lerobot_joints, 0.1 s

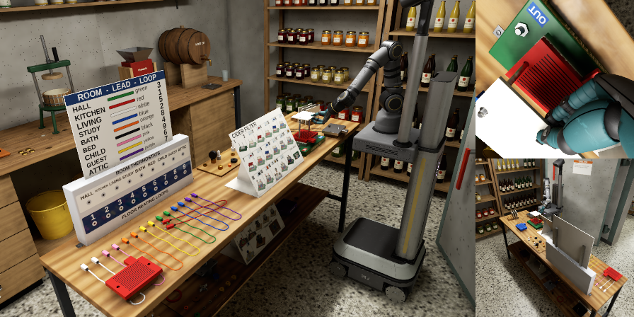R joints -35 3 23 136 -81 38 -56, 386 235 180, 100 3 -9, -9 6 -99, 0, tips 13 35 105, 17 45 106, 5 46 105. Torso joints 594. Base. Camera -411 1893 823, 56 -70 -44, -79 -61 -4
{"j1.pos": -35.1, "j2.pos": 3.1, "j3.pos": 22.8, "j4.pos": 135.8, "j5.pos": -80.6, "j6.pos": 38.0, "j7.pos": -55.8, "grip.pos": 0, "thumb_x.pos": 13.0, "thumb_y.pos": 34.7, "thumb_z.pos": 104.6, "index_x.pos": 17.1, "index_y.pos": 44.8, "index_z.pos": 106.0, "middle_x.pos": 4.9, "middle_y.pos": 45.5, "middle_z.pos": 105.4, "t1.pos": 593.7, "forward.pos": 0.0, "left.pos": 0.0, "turn_left.pos": 0.0}

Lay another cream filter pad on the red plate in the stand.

{"j1.pos": -34.8, "j2.pos": 3.4, "j3.pos": 22.6, "j4.pos": 135.8, "j5.pos": -80.4, "j6.pos": 37.5, "j7.pos": -56.0, "grip.pos": 0, "thumb_x.pos": 17.8, "thumb_y.pos": 63.5, "thumb_z.pos": 88.6, "index_x.pos": 16.2, "index_y.pos": 22.7, "index_z.pos": 95.0, "middle_x.pos": 4.3, "middle_y.pos": 34.2, "middle_z.pos": 99.5, "t1.pos": 593.7, "forward.pos": 0.0, "left.pos": -0.2, "turn_left.pos": 0.0}
